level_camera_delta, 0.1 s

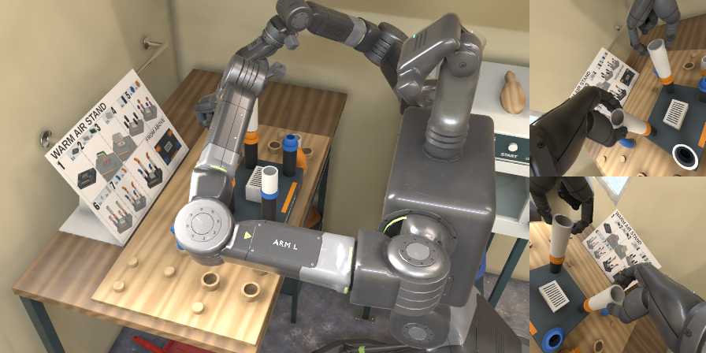R -33 689 1127, 0 100 0, -99 0 -10, 29, tips 17 25 124, 24 70 125, 6 68 125, -10 43 55, -22 42 51. L -90 689 942, 0 100 0, 63 0 -78, 29, tips 15 -26 124, 23 -71 125, 6 -69 125, -10 -43 56, -22 -42 51. Base. Camera 1009, 0 65 76, 100 0 0

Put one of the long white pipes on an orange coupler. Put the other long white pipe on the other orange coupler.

R500506502499500500485t501526491i497483495m500489496r500500500l501499501 L500506499503501499485t504465485i498522493m500517493r500501500l500500501 B500500500
